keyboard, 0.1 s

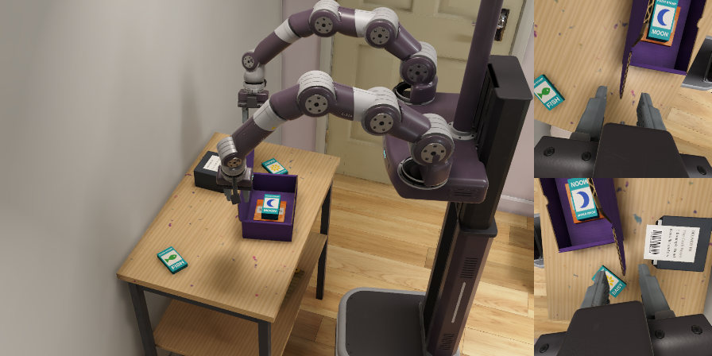R -57 1179 1642, -3 95 -31, -99 0 12, 39. L -95 1176 1305, 3 95 31, 99 1 -11, 40. Base. Camera 1403, -1 65 76, 100 1 0

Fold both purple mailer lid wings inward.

R> f4 s1 L> f5 w1
